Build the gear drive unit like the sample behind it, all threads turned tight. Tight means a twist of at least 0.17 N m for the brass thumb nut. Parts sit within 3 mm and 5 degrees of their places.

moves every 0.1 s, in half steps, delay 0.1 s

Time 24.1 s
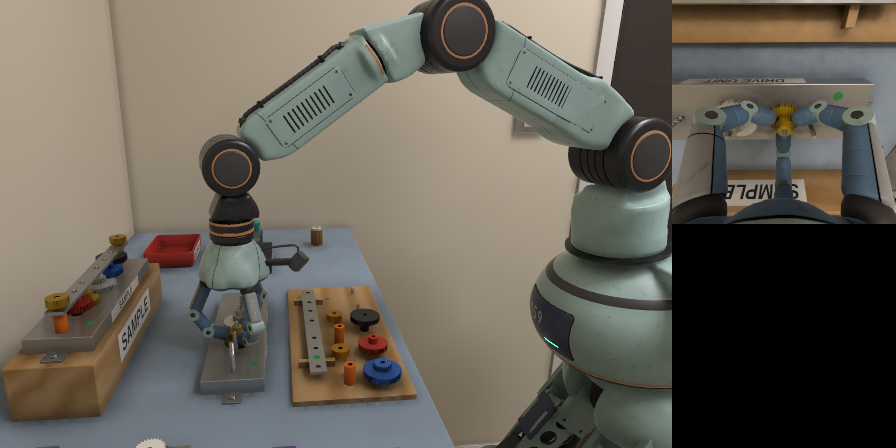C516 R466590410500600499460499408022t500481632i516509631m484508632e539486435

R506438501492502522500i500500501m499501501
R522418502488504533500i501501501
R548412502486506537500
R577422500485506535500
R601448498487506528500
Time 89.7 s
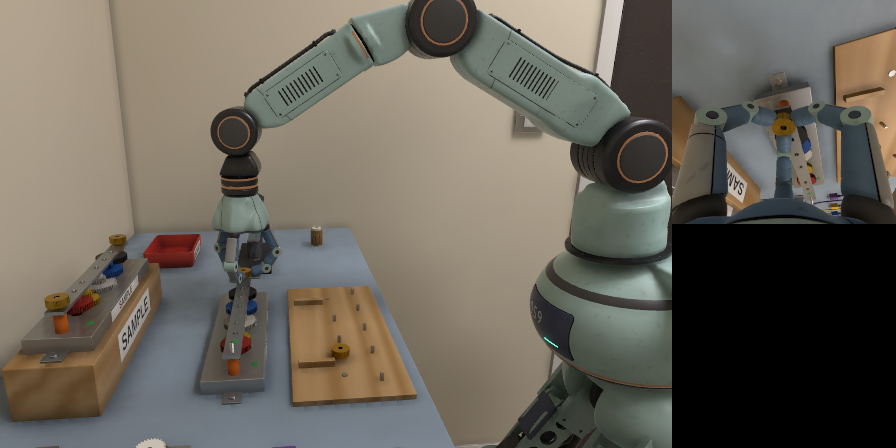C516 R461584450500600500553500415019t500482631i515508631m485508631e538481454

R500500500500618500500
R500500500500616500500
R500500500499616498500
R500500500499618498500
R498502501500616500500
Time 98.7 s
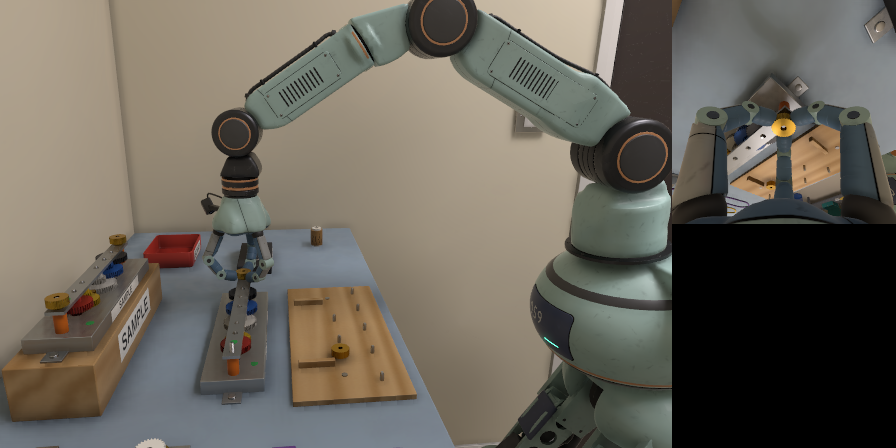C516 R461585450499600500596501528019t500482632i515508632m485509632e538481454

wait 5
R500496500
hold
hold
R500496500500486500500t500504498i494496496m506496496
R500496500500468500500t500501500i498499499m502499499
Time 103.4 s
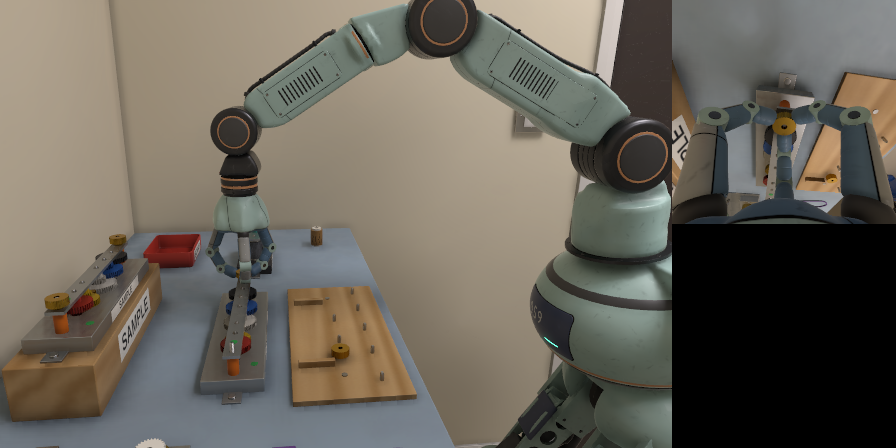C516 R461584450500600500590500457021t500482633i516508633m484510633e538481454

R500500500500608500500m508494494
R500498500500610500500t500505497
R500498500499610498500
R500498500499612498500
R500498500500612500500m507494495
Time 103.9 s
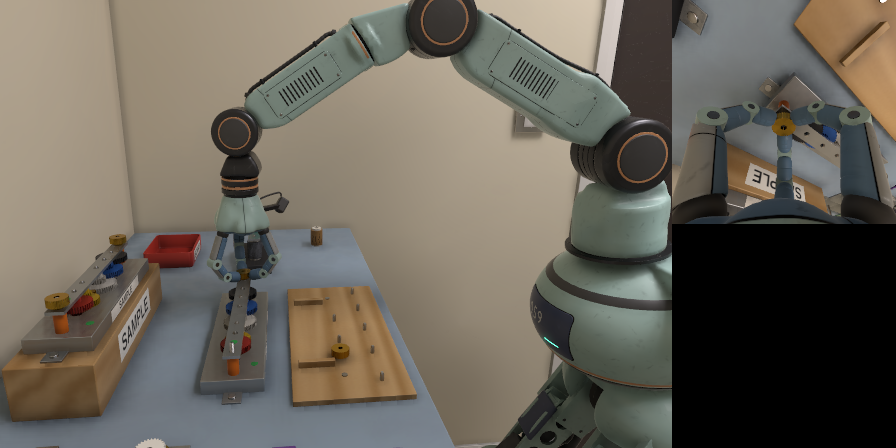C516 R461585450500600500509500400019t500483632i515508632m485509632e538481454

R500498500500608500500
R500498500500610500500
R500498500500610500500
R500498500500612500500
R500498500499612498500
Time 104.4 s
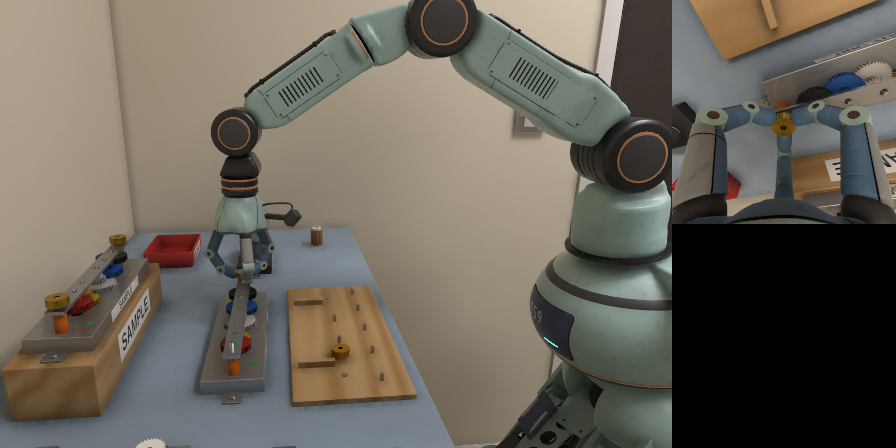C516 R461585450500600500419500441019t500483632i515508632m485509632e538481454

R500498500499610498500
R500498500500610500500
R501498502500610500500
R501498502500610500500i491498495m507494495
R500500500500610500500
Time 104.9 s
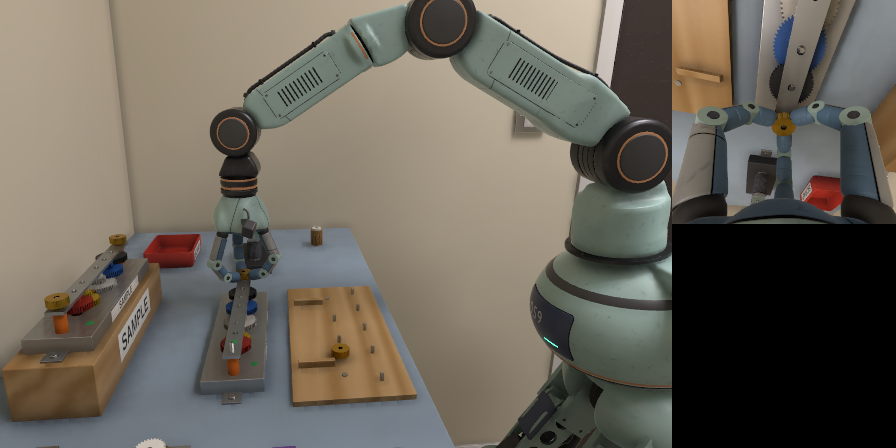C516 R461585450500600500413500549019t500483632i515508632m485509632e538482454

R500498500500612500500
R501498502500612500500
R501498502500610500500
R500498500500610500500
R500498500500610500500
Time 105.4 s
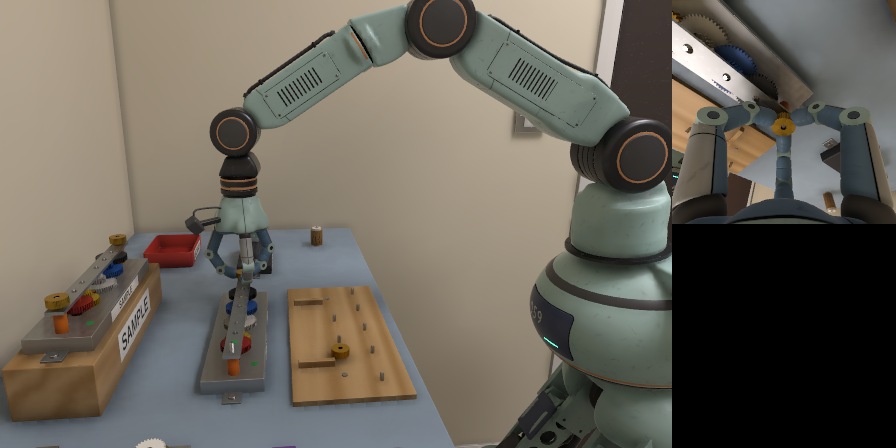C516 R461585450500600500488500599019t500483632i515508632m485509632e538482454

R500498500500610500500
R502500499500612500500
R502500499500610500500
R500498500500610500500
R500498500500602500500
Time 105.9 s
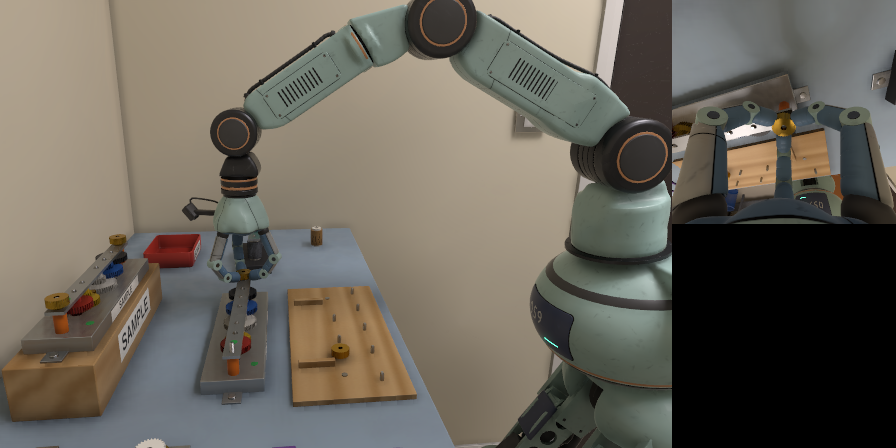C516 R461585450500600499579500561019t500483632i515508632m485509632e538482454

R500498500500564500500
R500498500500524500500
hold
hold
R500498500500486500500t500504498i494498497m505495497
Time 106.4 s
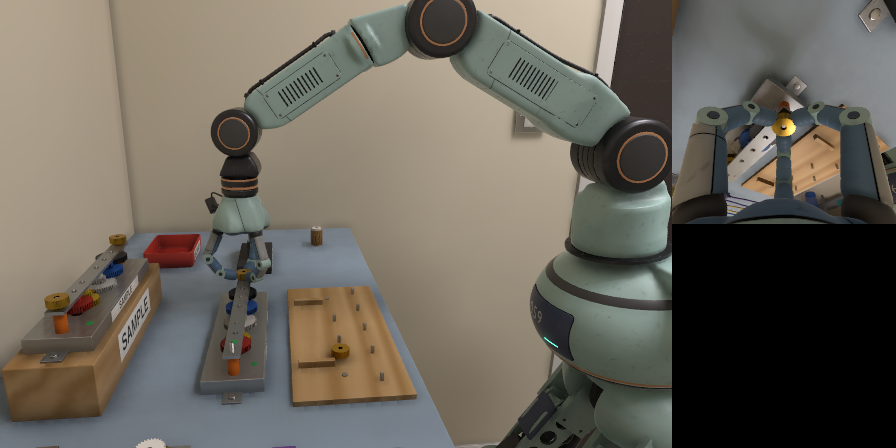C516 R461585450500600499596500526019t500483632i515509632m485509632e538482454

R500498500500468500500t500501499i498499499m502498499
R500498500500434500500t500499500i501500500m499501500
R502500499501400502500t500497500i503501500m498502500
R502500499501386502500m499502499
R500500500500384500500
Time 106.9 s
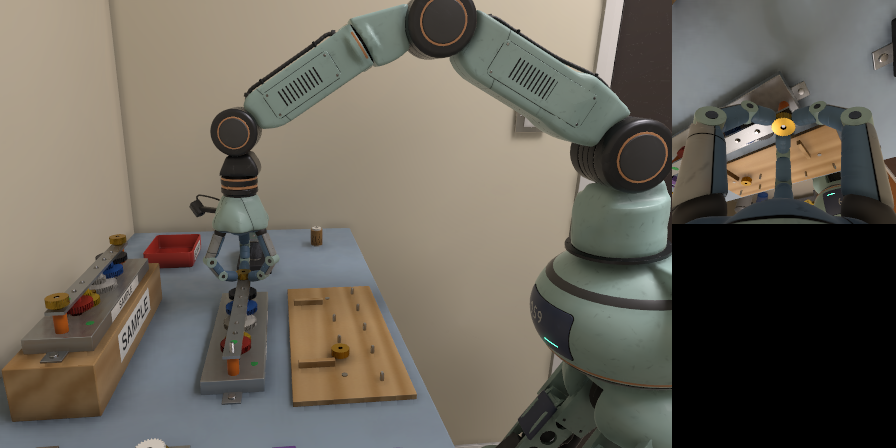C516 R461585450499600500566501576024t500480632i517510632m482510633e538481454

R500500500500384500500
R500500500500382500500
R500500500500382500500
R500500500500382500500i501501500
R500500500500382500500
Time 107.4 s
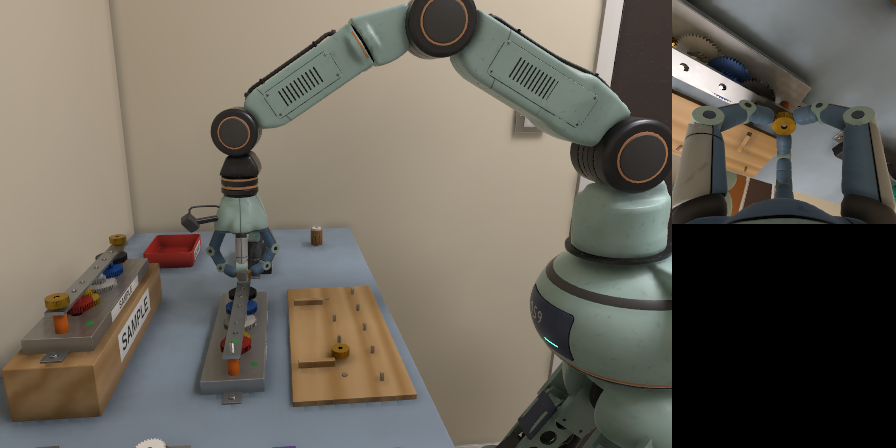C516 R461585450500600500463500593025t500479632i518510632m482511632e538482454

R500500500500384500500
R500500500500384500500t500499501m499500501
R500500500501382502500
R500500500501382502500
R500500500500384500500
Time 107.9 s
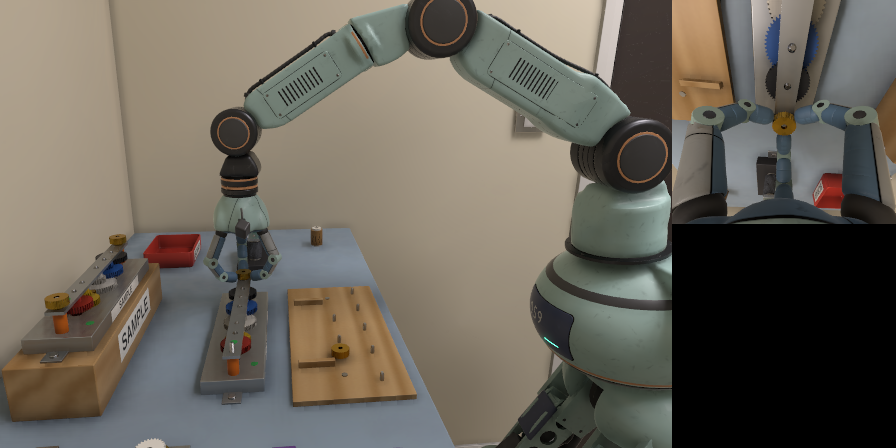C516 R461585450500600500400500509027t500478633i518511632m481510633e538481454

R500500500500384500500
R500500500500382500500
R500500500500382500500
R500500500500382500500
R500500500500384500500
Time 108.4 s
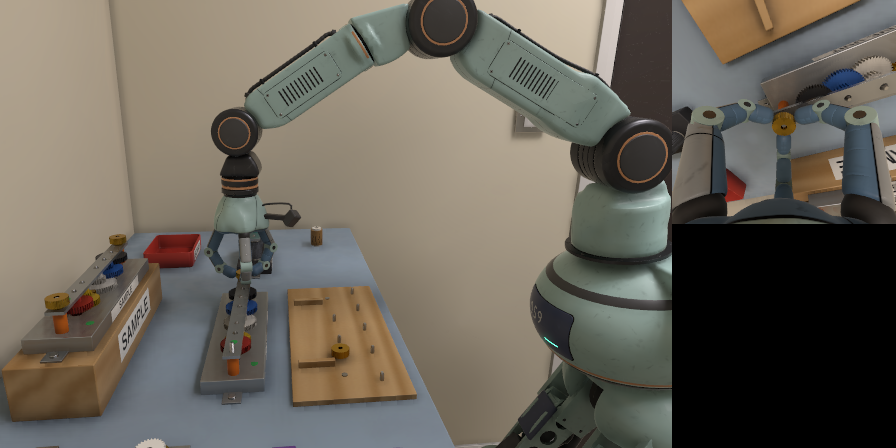C516 R461585450500600499456499410027t500478633i518511632m481510633e538481454

R500500500501384502500
R500500500501382502500
R500500500500382500500
R500500500500382500500
R500500500501382502500
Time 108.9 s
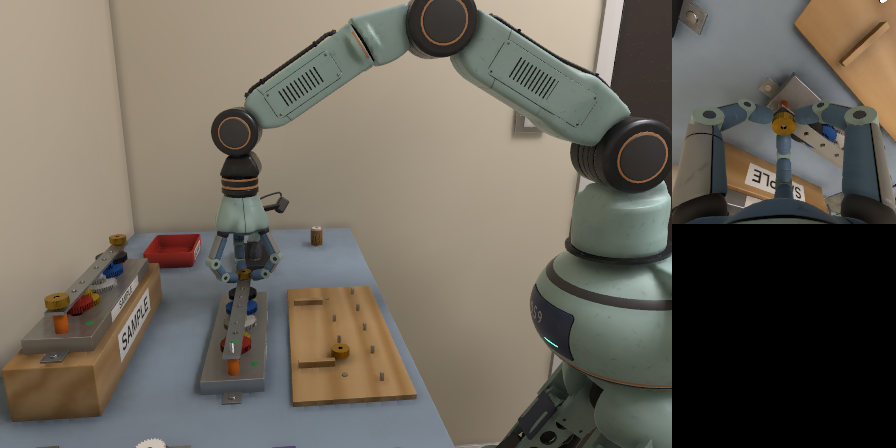C516 R461585450500600499560499420027t500478633i518511632m481510633e538482454

R500500500501382502500
R500500500500392500500
R500500500500434500500
R500500500500476500500
hold
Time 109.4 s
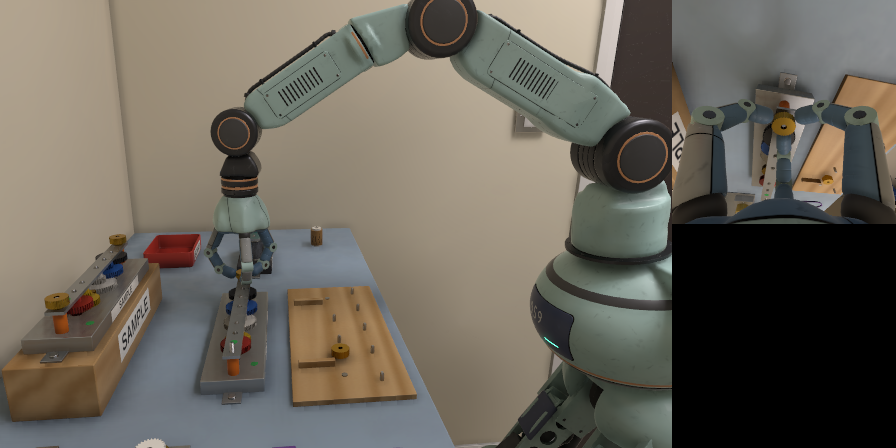C516 R461585450500600500598500481027t500478633i518511632m481510633e538481454

hold
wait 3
R500502500
hold
hold
hold
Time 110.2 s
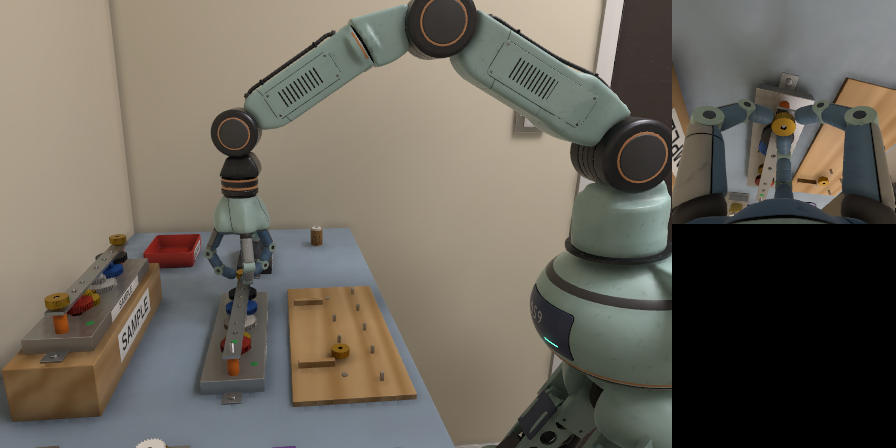C516 R461585450500600500598500482027t500478633i518511632m481510633e538482454

R500500500500504500500t500505500i496497500m505498500
R500500500500514500500
R500500500500550500500t500505500i496497500m505497500
R500500500500588500500t500500499i499500499m501499499
R500500500500606500500t500502498i496498497m504497497
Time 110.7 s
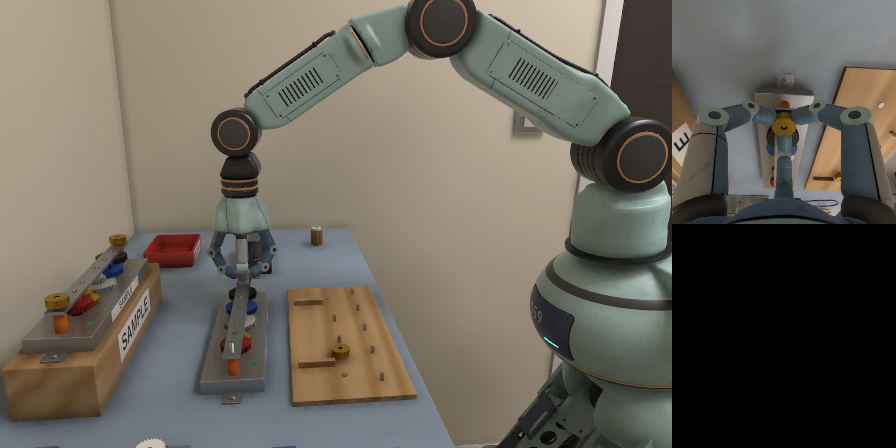C516 R461585450500600500585500447021t500482633i516509633m485509634e538481454

R500500500500610500500t500505496i492496495m507495494
R500500500499610498500t500507496i491496494m509494493
R500500500499610498500m508494494
R500498500500612500500i492496495m508495495
R500498500500612500500t500505497
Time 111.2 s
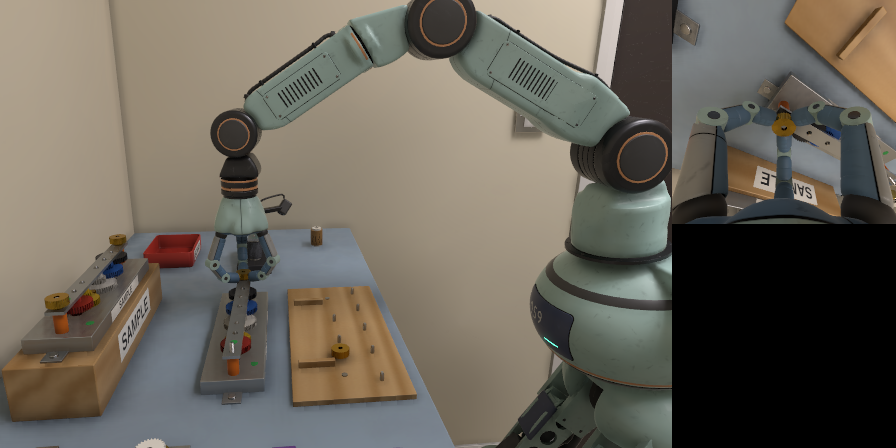C516 R461585450500600500499500400019t500482632i515508632m485509632e538482454

R500498500500610500500
R500498500500610500500
R500498500499610498500
R500498500499610498500
R500498500500610500500
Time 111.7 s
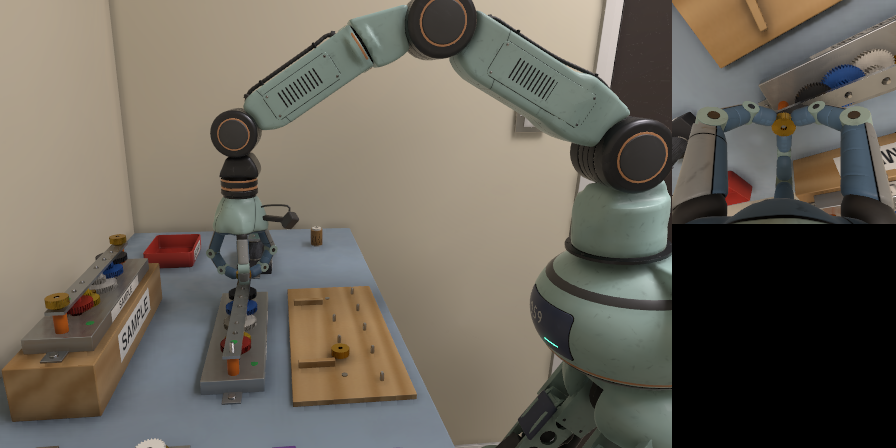C516 R461585450500600500409500459019t500482632i515508632m485509632e538482454

R500498500500610500500
R500498500500612500500
R500498500500610500500
R500498500500612500500
R500498500500610500500
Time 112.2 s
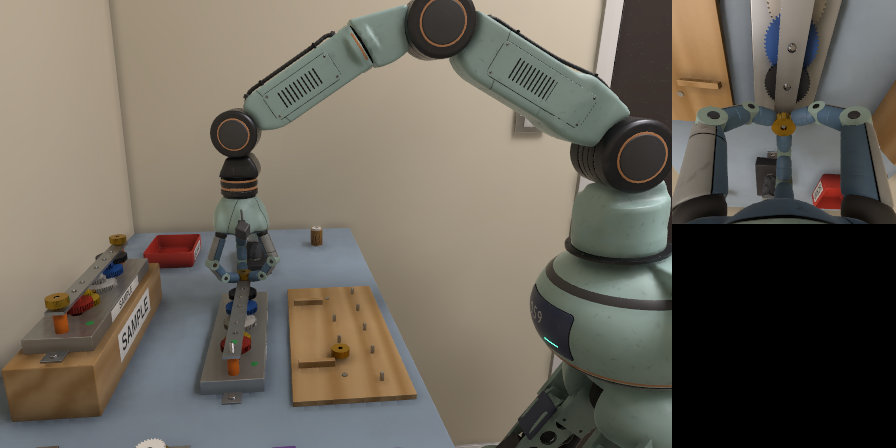C516 R461585450500600500413500549019t500482632i515508632m485509632e538482454

R500498500500612500500
R500498500500610500500
R500498500500608500500
R500498500500610500500
R500498500500610500500
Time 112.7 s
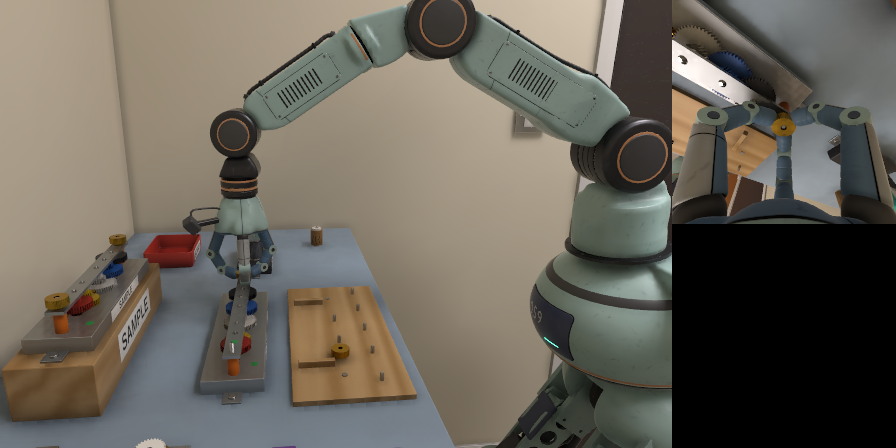C516 R461585450500600500498500600019t500482632i515508632m485509632e538482454

R500498500500610500500
R500498500500610500500
R500498500500612500500
R500498500500610500500
R500498500500602500500
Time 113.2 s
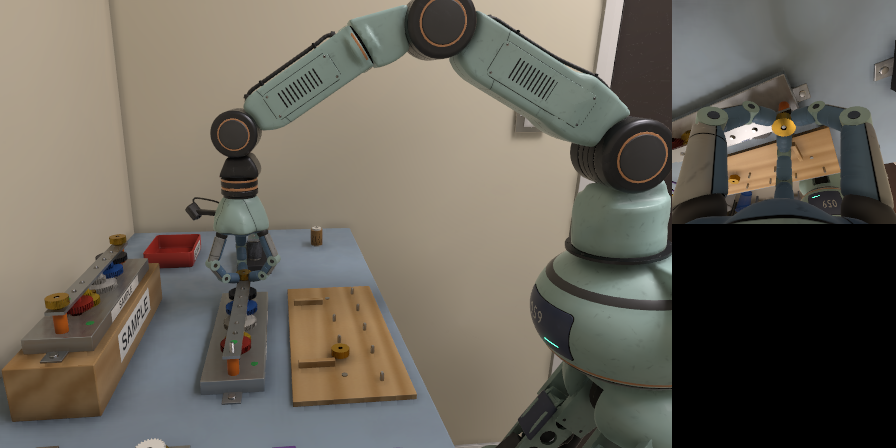C516 R461585450500600500585500553019t500482632i515508632m485509632e538482454

R500498500500566500500m507494494
hold
hold
hold
hold
hold
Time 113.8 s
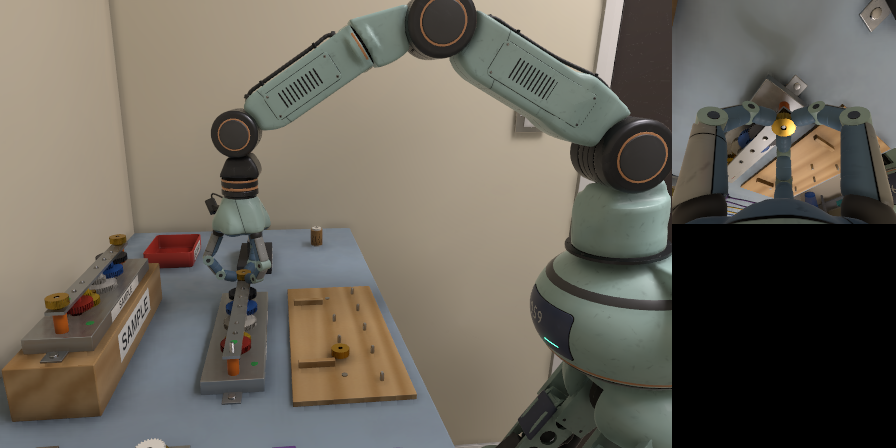C516 R461585450500600500596500527019t500482632i515508632m485508632e538482454

R500496500
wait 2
R500496500500488500500t500504497i494497496m506496496
R500496500500468500500t500501499i498499499m502499499
R500496500500432500500t500499500i501500500m499501500
R500498500500400500500t500497500i503501500m498502500
R500498500500384500500
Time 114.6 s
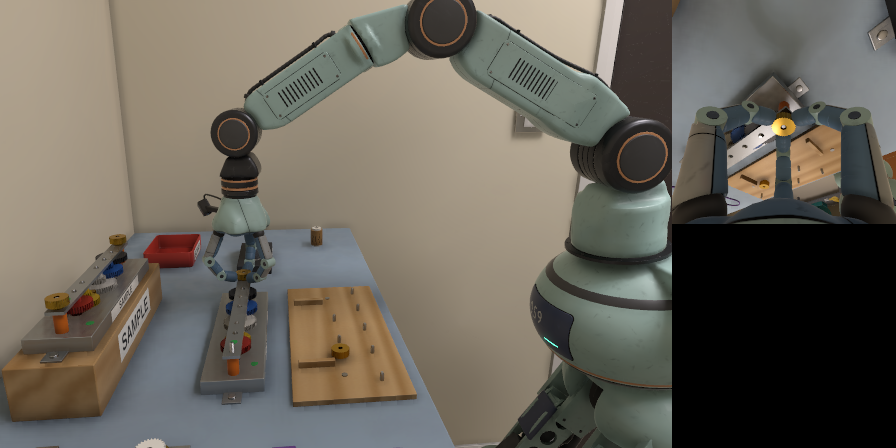C516 R461585450500600500574500568023t500480632i516510632m483509633e538482454

R500500500500382500500
R500502500500384500500m499501500
R500502500500380500500
R500500500500380500500
R500500500498382501500i501501500
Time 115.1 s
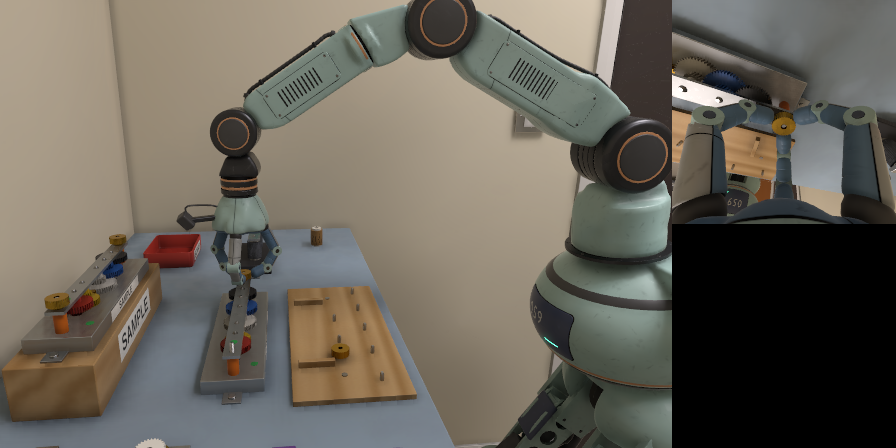C516 R461585450500600500472500596026t500479632i518510632m482510633e538482454

R500500500498382501500
R500500500500382500500
R500500500501382502500
R500500500501384502500
R500500500500384500500
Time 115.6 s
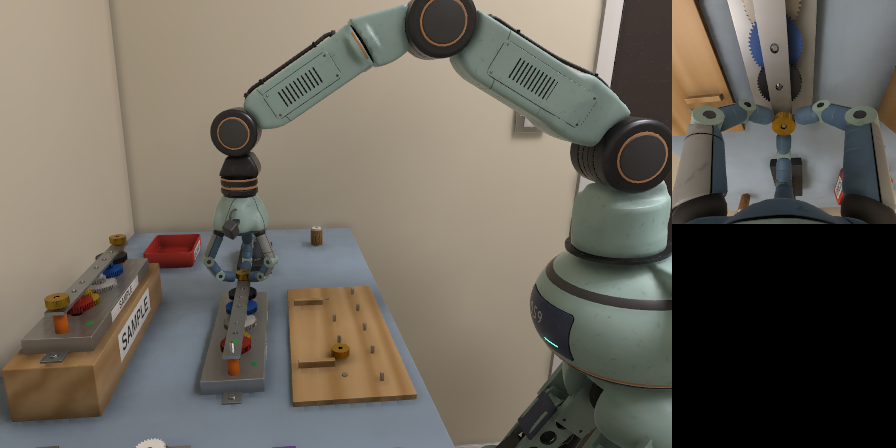C516 R461585450499600500402499518027t500479632i519511632m482510633e538481454

R500500500500382500500
R500500500500382500500
R500498500500382500500
R500500500501384502500
R500500500501382502500
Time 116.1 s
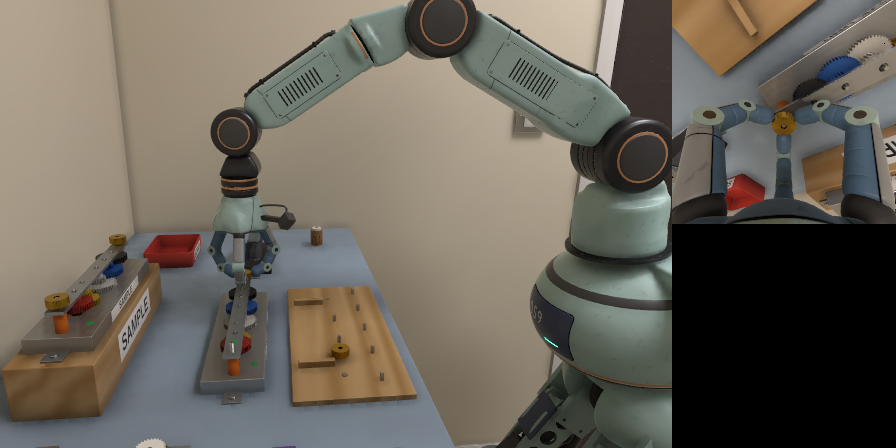C516 R461585450500600499431499427027t500479632i519511632m482510633e538481454

R500500500500382500500
R500500500500382500500
R500500500501382502500
R500500500501382502500
R500500500500380500500
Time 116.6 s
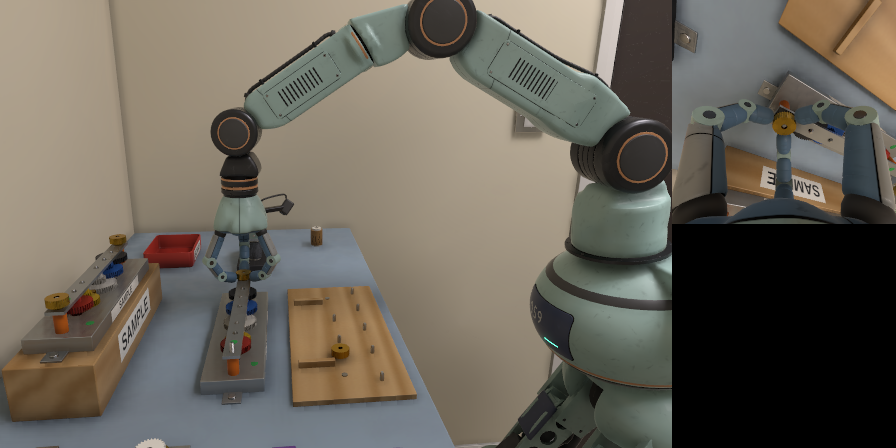C516 R461585450500600499544500410027t500479632i519511632m482510633e538481454

R500500500500390500500
R500500500501432502500
hold
R500500500500496500500
hold
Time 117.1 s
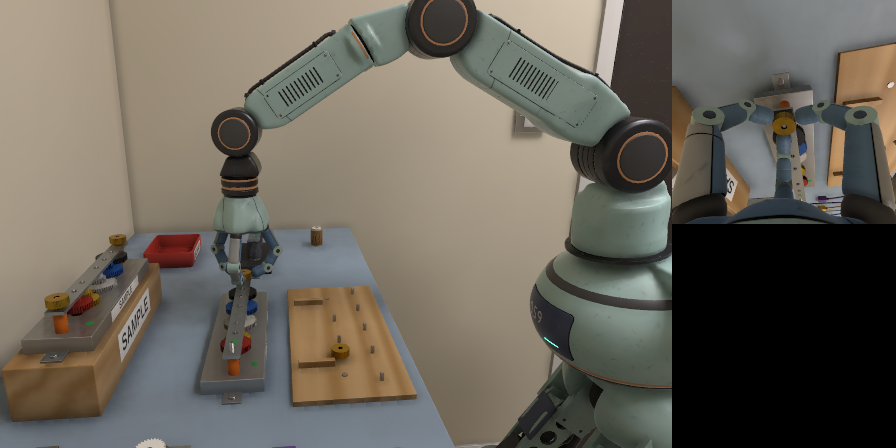C516 R461585450500600500584500446027t500479632i519511632m482510633e538481454

hold
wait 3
R500502500
hold
hold
hold
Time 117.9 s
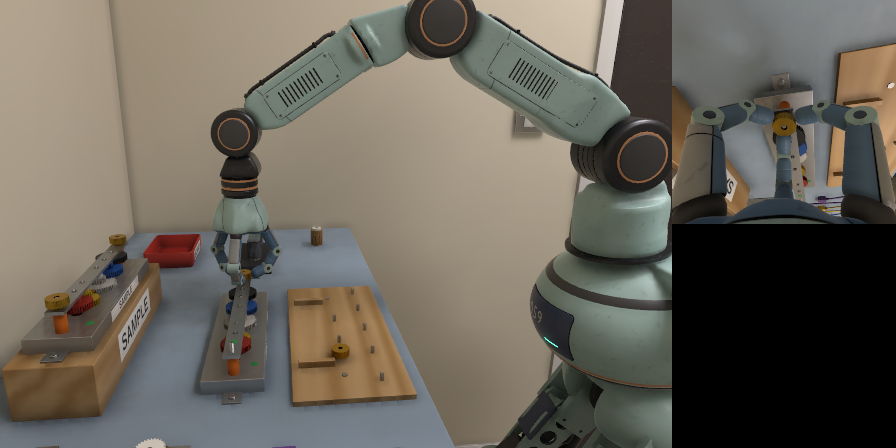C516 R461585450500600500584500446027t500479632i519511632m482510633e538482454

R502500499500504500500t500505500i496498500m505498500
R500500500500514500500
R500500500500550500500i496498501m505497500
R500500500500590500500t500499500i500499500m501499499
R500500500500610500500t500502498i497498497m504497496
